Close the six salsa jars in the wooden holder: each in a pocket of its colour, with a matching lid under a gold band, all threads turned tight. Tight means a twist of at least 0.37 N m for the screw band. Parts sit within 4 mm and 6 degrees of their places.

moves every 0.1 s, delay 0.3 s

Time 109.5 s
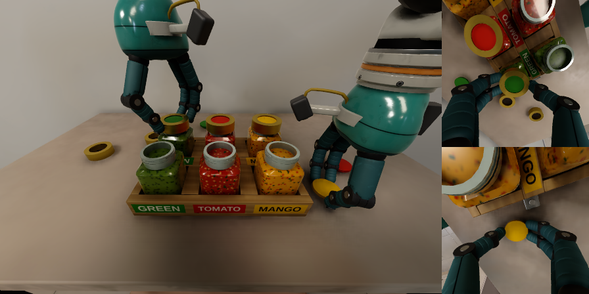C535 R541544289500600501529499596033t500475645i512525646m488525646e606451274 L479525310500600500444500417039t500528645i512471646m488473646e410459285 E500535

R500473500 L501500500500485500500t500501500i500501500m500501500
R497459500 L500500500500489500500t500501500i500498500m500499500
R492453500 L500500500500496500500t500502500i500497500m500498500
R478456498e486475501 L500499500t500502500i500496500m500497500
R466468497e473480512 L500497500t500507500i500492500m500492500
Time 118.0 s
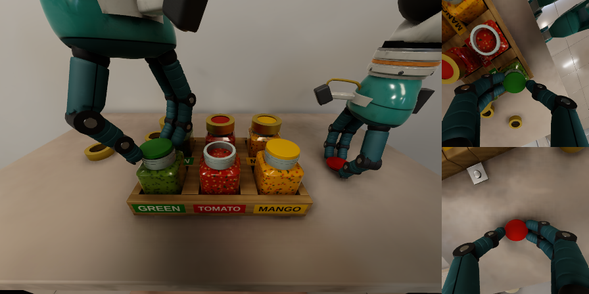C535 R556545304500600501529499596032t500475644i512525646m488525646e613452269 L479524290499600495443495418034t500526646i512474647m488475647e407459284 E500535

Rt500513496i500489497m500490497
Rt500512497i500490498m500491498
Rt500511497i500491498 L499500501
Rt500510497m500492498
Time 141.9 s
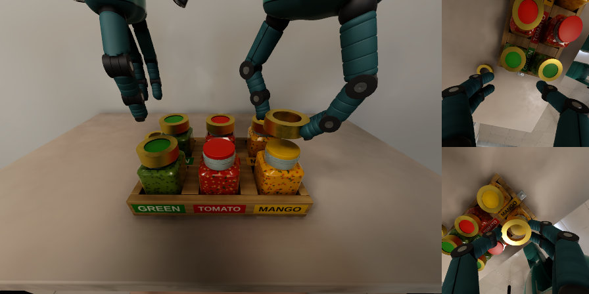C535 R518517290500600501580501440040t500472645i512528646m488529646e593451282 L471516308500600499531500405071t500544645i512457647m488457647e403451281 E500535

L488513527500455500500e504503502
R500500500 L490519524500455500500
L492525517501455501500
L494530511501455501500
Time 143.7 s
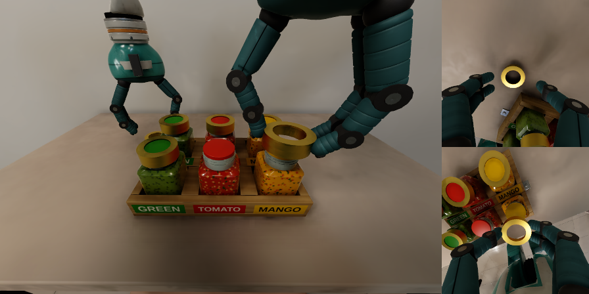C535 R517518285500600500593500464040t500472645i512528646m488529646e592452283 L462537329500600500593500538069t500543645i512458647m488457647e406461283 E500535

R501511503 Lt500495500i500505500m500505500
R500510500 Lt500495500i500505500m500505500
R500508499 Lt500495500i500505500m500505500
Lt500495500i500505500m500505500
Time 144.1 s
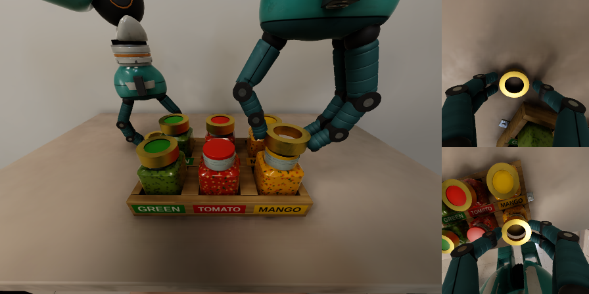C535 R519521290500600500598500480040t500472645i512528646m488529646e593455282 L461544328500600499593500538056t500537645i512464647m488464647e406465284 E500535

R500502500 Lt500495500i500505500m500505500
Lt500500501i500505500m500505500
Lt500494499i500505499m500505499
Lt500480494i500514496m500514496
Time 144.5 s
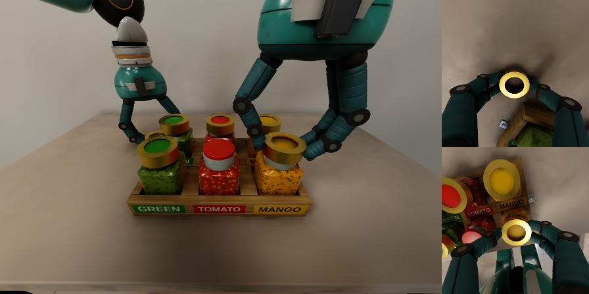C535 R519524290500600500598500481040t500472645i512528646m488529646e593457282 L461544328500600500593500538045t500531645i512469647m488469647e406465284 E500535

Lt500468487i500522493m500522493
Lt500466485i500525492m500525492
Lt500466485i500527491m500527491
R500502500500504500500
R500502500500524500500
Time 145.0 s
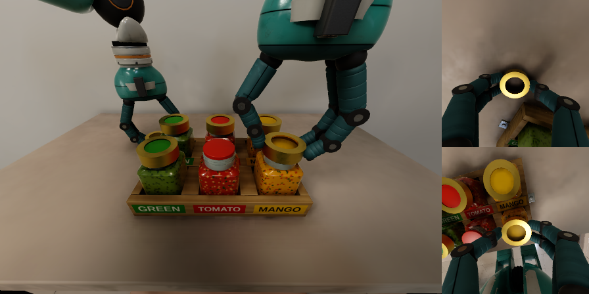C535 R519524290500600500598500481040t500472645i512528646m488529646e593457283 L461544328500600500593500538040t500529645i512472646m488472646e406465284 E500535

R500502500500545500500t500531488m500472490e500497500
R501502500500554500500
R501502501500556500500
R501502500500557500500
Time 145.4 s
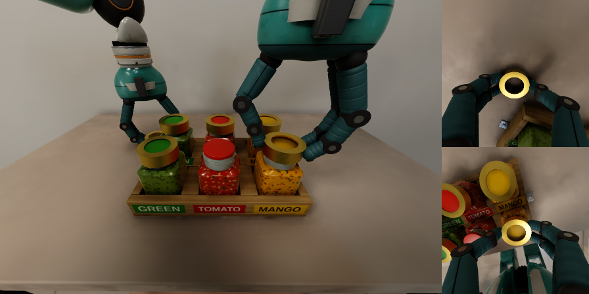C535 R519524290500600500594500466040t500472645i512528646m488529646e593457283 L461544328500600500593500538039t500528645i512472646m488472646e406465284 E500535

R501502500501557500500e501498499
R501502500501557500500
R501502500500557500500
R501502500500558500500e501498500
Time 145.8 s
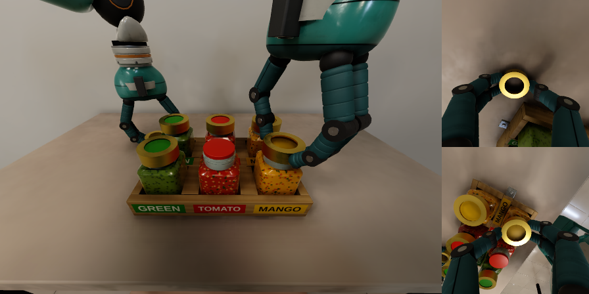C535 R519524290499600500540500408040t500472645i512528646m488529646e594456282 L461544328500600500593500538039t500528645i512472646m488472646e406465284 E500535

R501502500500557500500
R501502500500557500500
R501502500501558500500e500497499
R501502500501558500500
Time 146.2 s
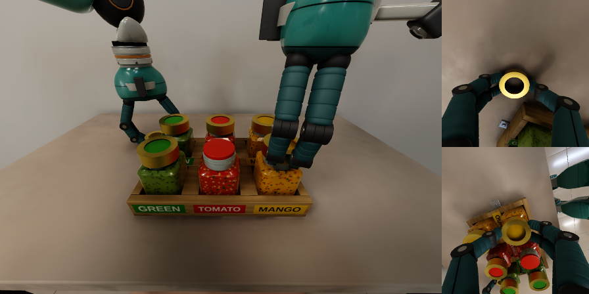C535 R519524290499600500458500409040t500471645i512528646m488529646e594455282 L461544328500600500593500538039t500528645i512472646m488472646e406465284 E500535

R501502500500557500500
R501502500500557500500
R501502500500557500500e498497501
R500502500500557500500
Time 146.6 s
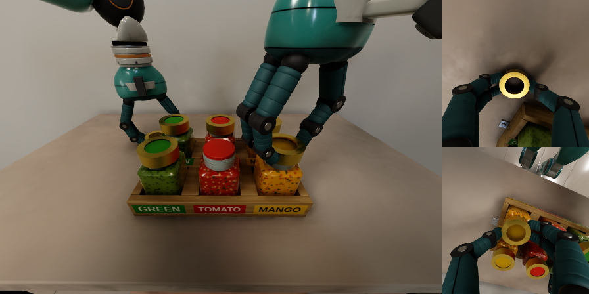C535 R520525289499600501404500471040t500471645i512528646m488529646e594454282 L461544328500600500593500538039t500528645i512472646m488472646e406465284 E500535

R500502500500557500500
R500502500500557500500
R500502500500557500500e497497500
R500502500500557500500
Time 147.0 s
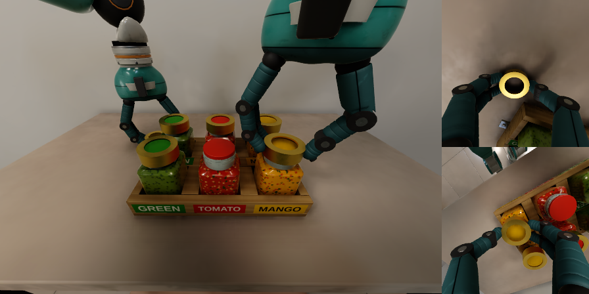C535 R519524289500600501415499553040t500471645i512528646m488529646e593453282 L461544328500600500593500538039t500528645i512472646m488472646e406465284 E500535

R500502500500556500500
R500503500500556500500
R500502500500557500500e497497501
R500502500500557500500
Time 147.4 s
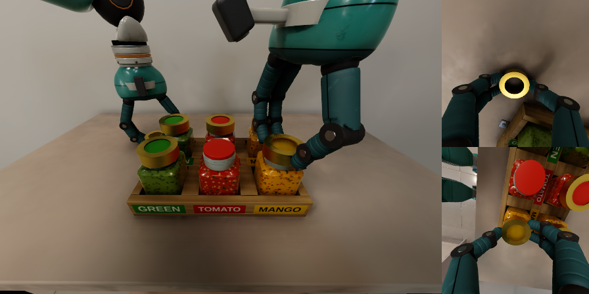C535 R519525289500600501484499599040t500471645i512528646m488529646e593452282 L461544328500600500593500538039t500528645i512472646m488472646e406465284 E500535

R500502501500556500500
R500502501500556500500
R500503501501553500500
R500502500500533500500e498497500
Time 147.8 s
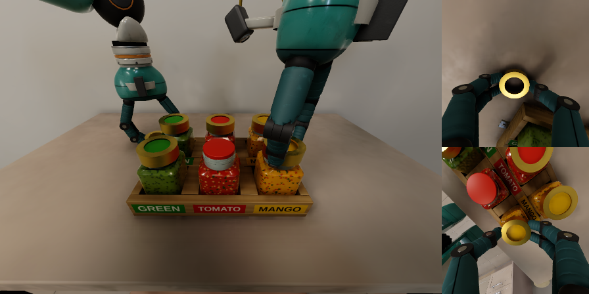C535 R519525289500600500563500578040t500471645i512528646m488529646e592451282 L461544328500600500593500538039t500528645i512472646m488472646e406465284 E500535

R500502500500512500500
hold
hold
R500500500
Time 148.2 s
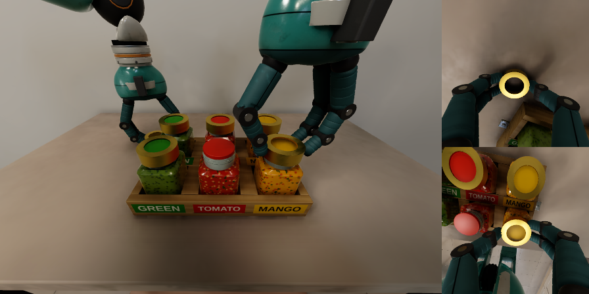C535 R519525290500600500598500519040t500471645i512527646m488529646e592450282 L461544328500600500593500538039t500528645i512472646m488472646e406465284 E500535

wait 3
R500501500t500528490i500478492m500476492
R500502500t500512497i500490498m500490498
Rt500499500i500501500m500501500
Rt500498500i500502500m500502500
R499502500500498499500t500497500i500503500m500503500
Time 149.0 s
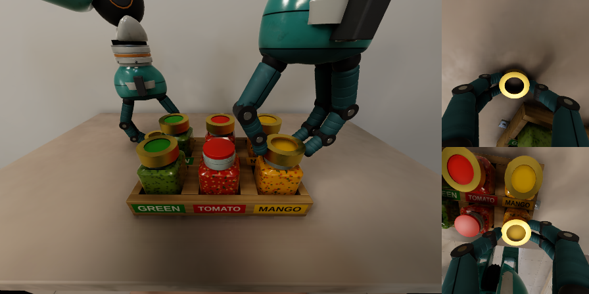C535 R519525290500600500598500518040t500471645i512528646m488529646e592450282 L461544328500600500593500538039t500528645i512472646m488472646e406465284 E500535

R500501500500493499500t500497500i500503500m500503500
R500500500499474500500t500496500i500504500m500504500
R500499500499455500500
R501499499500446500500
R501499499500444500500i500502501m500501501e502500499
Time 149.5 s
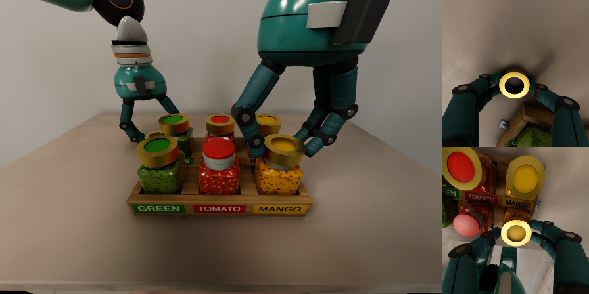C535 R519525290501600500598499522047t500468645i512531646m488532646e591450283 L461544328500600500593500538039t500528645i512472646m488472646e406465284 E500535

R500500500499443500500
R500500500499443500500
R501500500499443500500
R501500500500444500500e502500499
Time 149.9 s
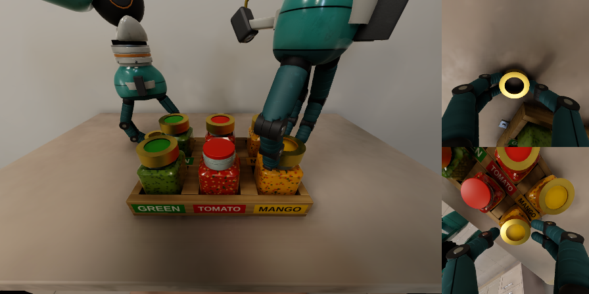C535 R519525289501600500556499583053t500465645i512534646m488535646e592451282 L461544328500600500593500538039t500528645i512472646m488472646e406465284 E500535

R500500500500444500500
R500500500499443500500
R500501500499444500500
R500500501500444500500e501501500
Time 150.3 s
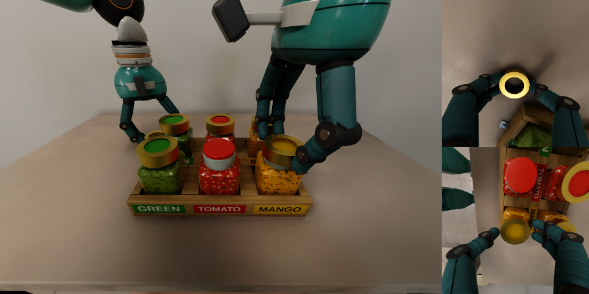C535 R519525289500600501475500597054t500465645i512535647m488535647e593453282 L461544328500600500593500538039t500528645i512472646m488472646e406465284 E500535

R501500501500443500500
R501500500499443500500
R500500500499444500500
R500500501500444500500e499500501
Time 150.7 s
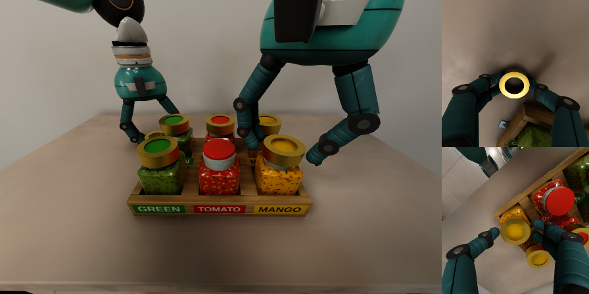C535 R519525290500600501411500546054t500465645i512535647m488535647e593454282 L461544328500600500593500538039t500528645i512472646m488472646e406465284 E500535

R499500501500443500500
R499500500500443500500
R500500500500444500500
R500500500500443500500e499500500
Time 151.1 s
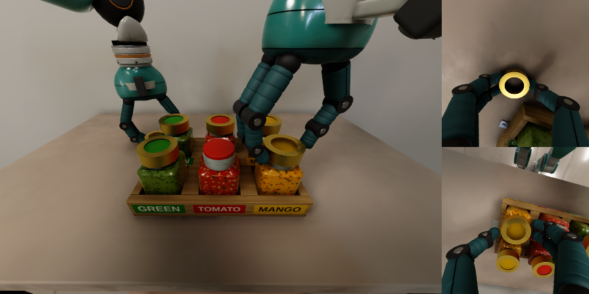C535 R519525290500600500407500463054t500465645i512535647m488535647e594454282 L461544328500600500593500538039t500528645i512472646m488472646e406465284 E500535

R500500500500444499500
R499500500500444499500
R499501500499444500500
R500501500499444500500e500501500
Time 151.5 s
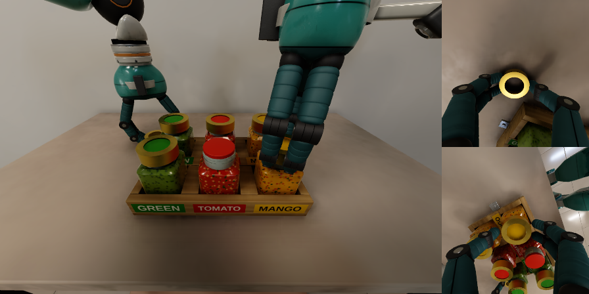C535 R519524290499600500467500406054t500465645i512535647m488535647e594455282 L461544328500600500593500538039t500528645i512472646m488472646e406464284 E500535

R500500500500443500500
R499499500500447500500
R500500499500467500500
R500500500500488500500
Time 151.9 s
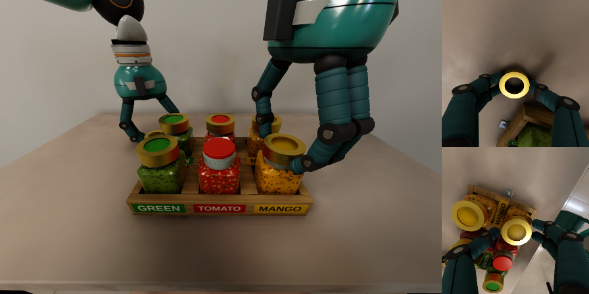C535 R519525290500600500548500412054t500465645i512535647m488535647e593456283 L461544328500600500593500538039t500528645i512472646m488472646e406464284 E500535

hold
hold
hold
Rt500504501i500495500m500495500
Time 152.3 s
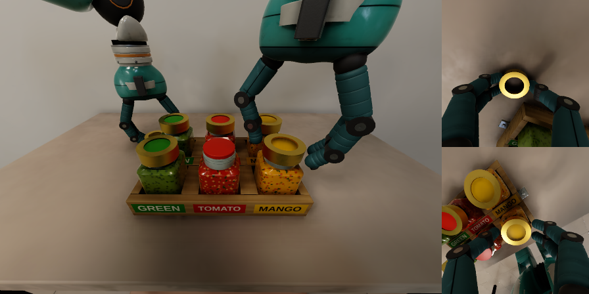C535 R519524290500600500585500447054t500465645i512535647m488535647e593457283 L461544328500600500593500538039t500528645i512472646m488472646e406465284 E500535

hold
Rt500505501i500495500m500495500
R500500500500502500500t500505500i500494500m500494500
R500500500500508500500t500506500i500494500m500498500
R500501500500517500500t500507498i500495499m500495499
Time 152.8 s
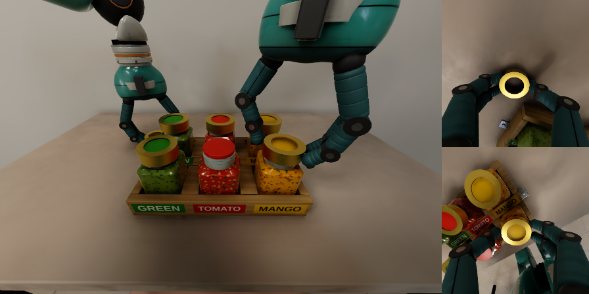C535 R519524290500600500585500447047t500468646i512532647m488532647e593457283 L461544328500600500593500538039t500528645i512472646m488472646e406465284 E500535

R500501501500533500500t500520493i500486496m500485496e500497499
R501501501500547500500t500530487i500477492m500476492
R501500500501553500500t500526490i500480494m500478494
R500500500501554500500t500528489i500478493m500476493
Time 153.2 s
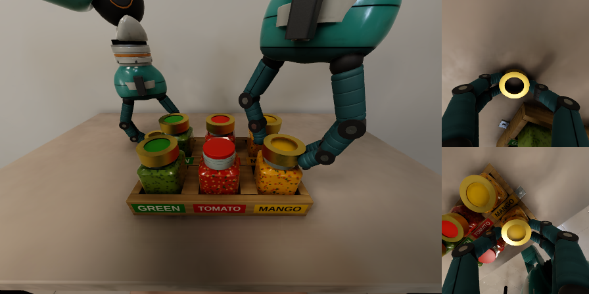C535 R519525290500600500573500432042t500470646i512529647m488530647e593457283 L461544328500600500593500538039t500528645i512472646m488472646e406465284 E500535

R500500500501554500500t500531487i500476492m500473491e500497500
R500500500500555500500t500532485i500474491m500472490
R500500501500554500500
R500500501501554500500t500532486
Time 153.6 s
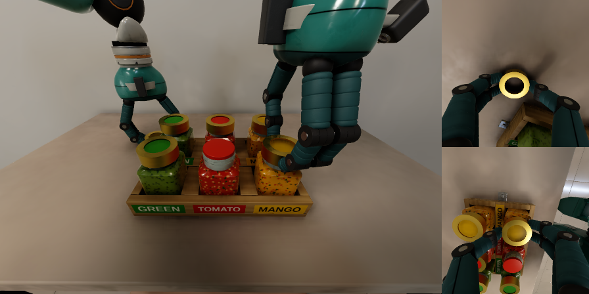C535 R519525290500600500503500400040t500472645i512528646m488530647e593456282 L461544328500600500593500538039t500528645i512472646m488472646e406465284 E500535

R500500500501555500500e500496500
R501500500501555500500
R500500501501554500500
R500500501501554500500
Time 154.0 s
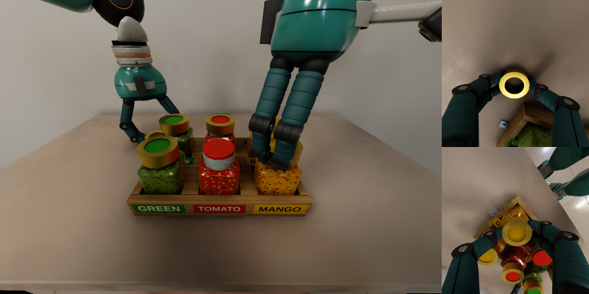C535 R519525290500600500430500429039t500473645i512528646m488530647e593456283 L461544328500600500593500538039t500528645i512472646m488472646e406465284 E500535

R500501501500555500500e499496500
R500501500500554500500
R500500501501554500500
R500500501501554500500
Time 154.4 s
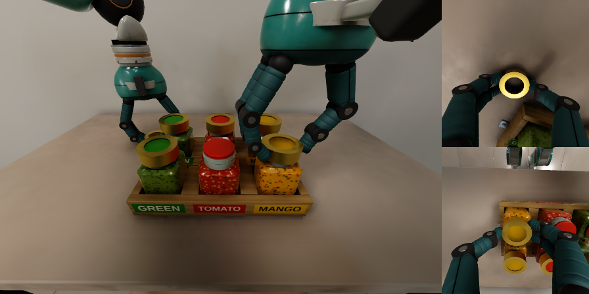C535 R519525289500600500400500502039t500473645i512528646m488530647e593455282 L461544328500600500593500538039t500528645i512472646m488472646e406465284 E500535

R500500501500555500500
R500501500500555500500e499496500
R500501501501554500500
R500500501501554500500
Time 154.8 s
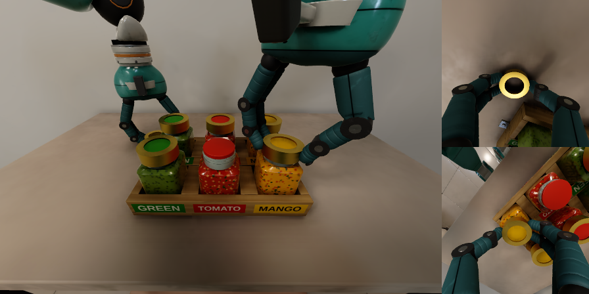C535 R519525289500600500433500574039t500473645i512528646m488530647e593454282 L461544328500600500593500538039t500528645i512472646m488472646e406465284 E500535

R500500501500555500500
R500500501500551500500
R500500501501536500500
R500500500501519500500
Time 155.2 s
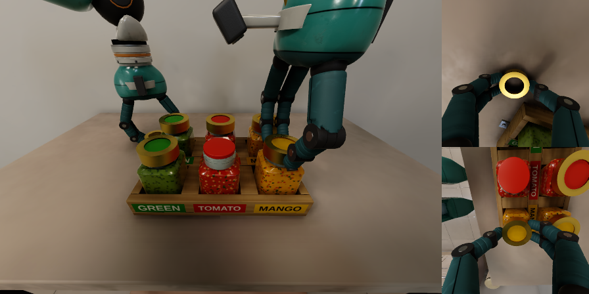C535 R519525289500600500508500600039t500473645i512528646m488530647e593453283 L461544328500600500593500538039t500528645i512472646m488472646e406464284 E500535

R501500500500512500500e499495499
R501500501500510499500
R501500501500510499500
R501500501501511500500
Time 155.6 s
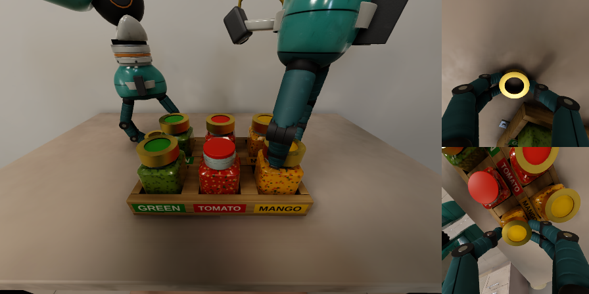C535 R519525289499600500552500585039t500473645i512528646m488530647e593453283 L461544328500600500593500538039t500528645i512472646m488472646e406464284 E500535

R502500501501511500500
R502500501500510500500
R501500501500508500500
R501500500500506499500
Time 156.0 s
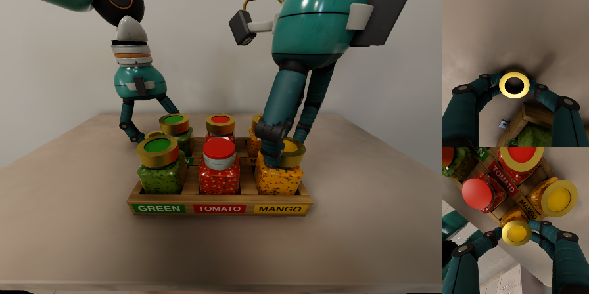C535 R519525289500600500565500576039t500473645i512528646m488530647e592452283 L461544328500600500593500538039t500528645i512472646m488472646e406465284 E500535

R501499500500505499500
R502500501500505500500
R502500501500506500500
R501499501500506500500
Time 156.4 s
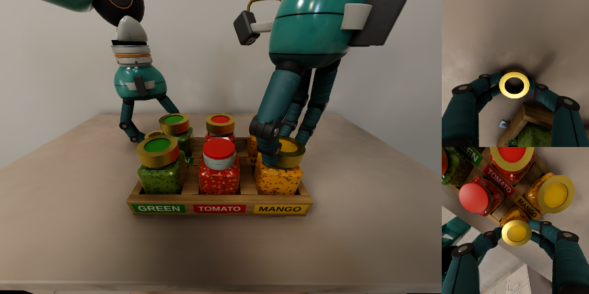C535 R519525289500600500571500571039t500473645i512528646m488530647e592452283 L461544328500600500593500538039t500528645i512472646m488472646e406465284 E500535

R500500500500499500500
Lt500468486i500528490m500527490
hold
hold
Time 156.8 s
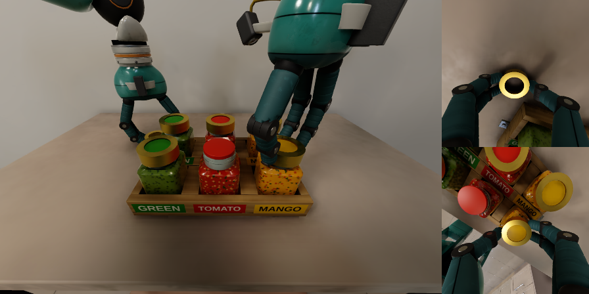C535 R519525289500600500574500568039t500472645i512528646m488530646e592452283 L461544328500600500593500538039t500528645i512472646m488472646e406465284 E500535

hold
R501500500500492500500t500521493i500483495m500481495 L500489500500495500500
R501500500500483500500t500505499i500496499m500495499 L500476500500487500500
R501500500500487500500t500499500i500501500m500501500 L501463500500474500500
Rt500498500i500502500m500503500 L502457498500463500500
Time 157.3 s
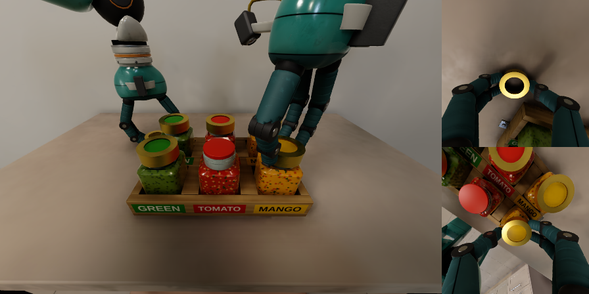C535 R519525289500600500572500570039t500472645i512528646m488530646e592452283 L461544328500600500593500538039t500528645i512472646m488472646e406465284 E500535

R500498500t500498500i500503500m500504500 L508456494500458500500
R500496500t500496500i500505500m500505500 L516461488500456500500
R500490500t500485500i500514500m500512500 L525473480499456500500
R502485500t500487500i500512500m500510500 L531485474499456500500e514484503
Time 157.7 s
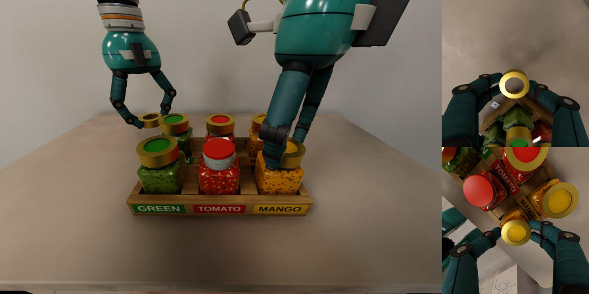C535 R519525289499600500559500581044t500469645i512530646m488531647e592452282 L462529328500600500573500568039t500528645i512472646m488472646e405457283 E500535

R512482501500502500500t500491500 L535493471500456501500e518486505
R523481502500505500500i500503500 L536498471500456500500e520489506
R535484503499508500500 L537501470499456500500
R540486505500510500500 L537500471499456500500
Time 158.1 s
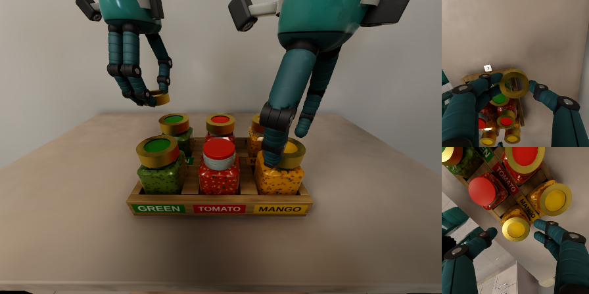C535 R519522289500600500559500581066t500458645i512541647m488541647e593450282 L472517320501600500516500599039t500528645i512472646m488472646e408449283 E500535

R535493504500509500500 L537501470500455500500
R525500502500506499500 L535501471500457500500
R514502501499504499500 L529501476500463500500
R505501501 L521502483500472499500
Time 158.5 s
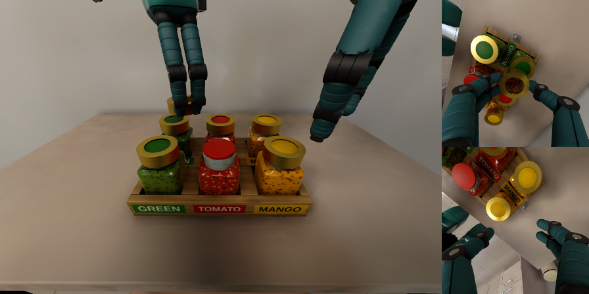C535 R533514291499600500568500573071t500455645i512543647m488543647e606446273 L488517307500600500452500588039t500528645i512472646m488472646e418445286 E500535

L512501490500484499500
L505500496499493500500
hold
L500500500
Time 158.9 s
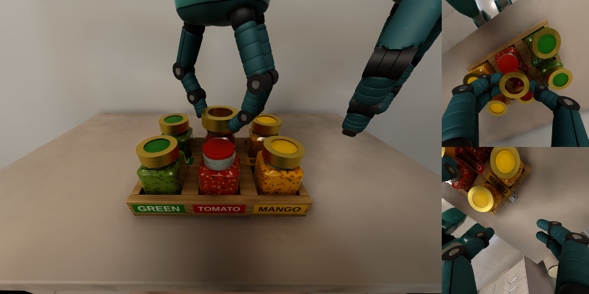C535 R540514291500600500572500569071t500455645i512543647m488543647e611446269 L500517297500600500414500551039t500528645i512472646m488472646e429442287 E500535

hold
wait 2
L497503495501494499500
L495505490501487499500
L494506487500485499500
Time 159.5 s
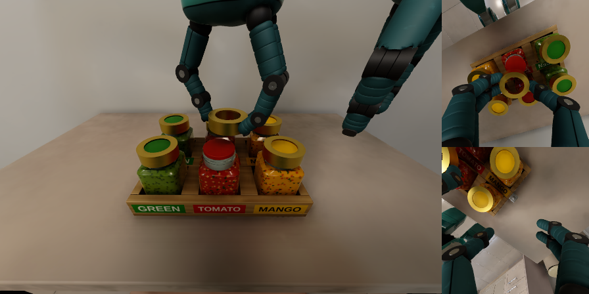C535 R540514292500600499572500569071t500455645i512543647m488543647e611446269 L502517295500600500411501545039t500528645i512472646m488472646e430442288 E500535

L494507488500487499500
L496510493500492500500
L498511497
L500510500
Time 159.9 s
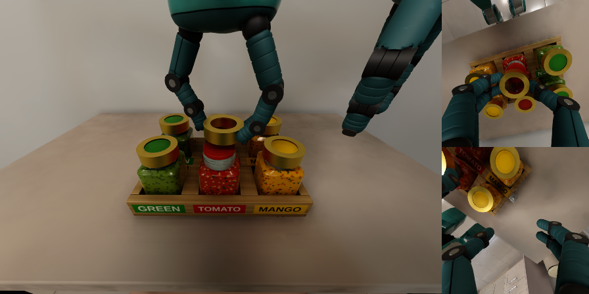C535 R540514292500600500572500569071t500455645i512543647m488543647e611446269 L500519292502600501405501531039t500528645i512472646m488472646e428441287 E500535

L500507500
L500504500
hold
R500501500
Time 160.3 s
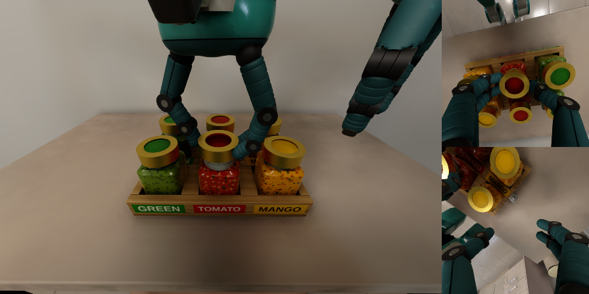C535 R540514292500600499572500569071t500455645i512543647m488543647e611446269 L499523290501600501403501524039t500528645i512472646m488472646e427443287 E500535

hold
hold
hold
L500502500500523500500
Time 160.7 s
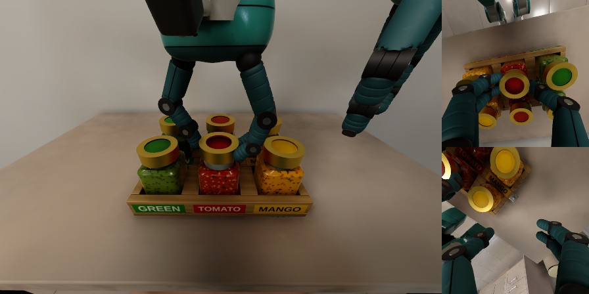C535 R540514292500600499572500569071t500455645i512543647m488543647e611446269 L499524290502600501403501525039t500528645i512472646m488472646e427443288 E500535

L500502501500547500500
L500502501500556500500e499506502
L500502501500557500500
L500502501500558500500
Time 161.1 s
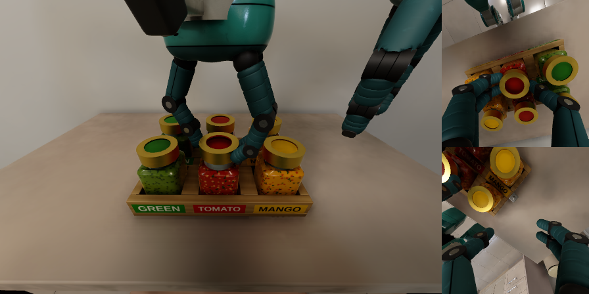C535 R540515291500600499572500569071t500455645i512543647m488543647e611446269 L499524290502600500411502546039t500528645i512472646m488472646e427444288 E500535

L500502501500557500500
L500503501500557500500
L500503500500557501500e503505501
L500502500500558501500
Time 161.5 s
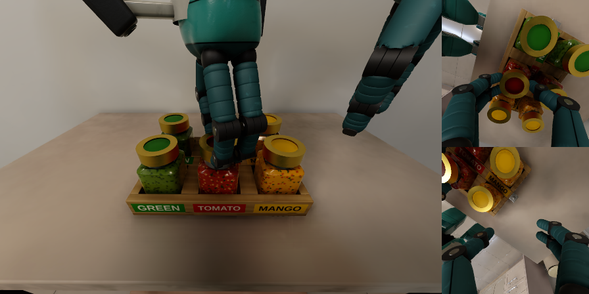C535 R540514291500600500572500569071t500455645i512543647m488543647e611446269 L499524290502600499475501597039t500528645i512472646m488472646e426446288 E500535

L500503500500557500500
L500503500500558500500
L500502500500557500500
L500503500499557500500e502503501
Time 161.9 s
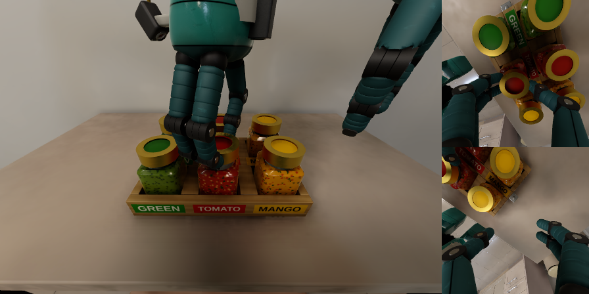C535 R540514291500600500572500569071t500455645i512543647m488543647e611446269 L499524290500600499556501583039t500528645i512472646m488472646e427449289 E500535

L500503500500558500500
L500502500500557500500
L500503500500557500500
L499503500500557500500
